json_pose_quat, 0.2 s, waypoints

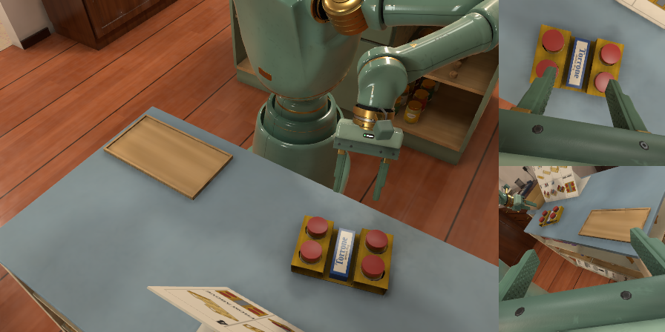R 373 -223 1094, 41 85 -34, 78 -52 -36, 110. L 390 546 945, 42 28 -86, 56 -83 0, 60. Base. Camera 836 835 1568, -39 -55 -74, -78 62 -4
{"right": {"position": [0.373, -0.223, 1.094], "rotation": [0.396, -0.764, -0.292, -0.417], "gripper": 0.110}, "left": {"position": [0.390, 0.546, 0.945], "rotation": [0.076, -0.922, -0.285, -0.252], "gripper": 0.060}, "base": [0.000, 0.000, 0.000]}

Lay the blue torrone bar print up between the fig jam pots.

{"done": true}
